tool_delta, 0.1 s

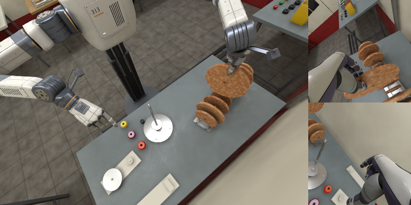R -276 509 204, 12 99 -7, 86 -14 -49, 60, tips 15 -5 124, 15 98 125, 6 43 74, -10 41 66, -21 39 59. L 270 509 408, -8 99 -9, -66 -13 -74, 8, tips 13 -26 127, 21 -48 120, 4 -48 118, -10 -38 59, -21 -38 54. Base. Camera 1634, -13 87 47, 99 15 0

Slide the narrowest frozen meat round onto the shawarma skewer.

R501499500500500500500t500500500i500501499m500500500r500500500l501500500 L508517515499500500492t499459485i499513492m502516487r500500500l500500501 B500500500
